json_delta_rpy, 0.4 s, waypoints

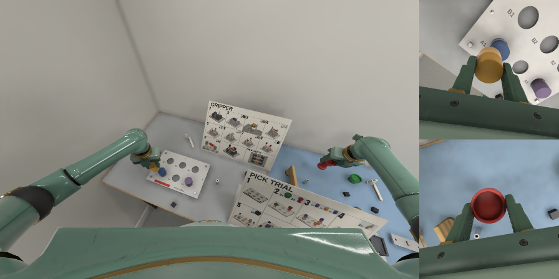R 422 -585 125, 25 -7 -97, -34 -94 -2, 48. L 401 274 120, 0 1 -100, 18 -98 -1, 38. Base. Head 0 53. Camera 97 0 738, 60 0 -80, 0 -100 0

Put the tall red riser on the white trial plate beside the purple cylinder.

{"right": {"position": {"x": -17.2, "y": 153.2, "z": 45.9}, "rotation": {"roll": 0.2, "pitch": 0.0, "yaw": 6.7}, "grip": 0.33}, "left": {"position": {"x": -0.2, "y": 0.1, "z": 0.2}, "grip": 0.25}, "base": {"forward": 0.0, "left": 0.1, "turn_left": 0.0}, "head": {"pan": 0.1, "tilt": 0.0}}
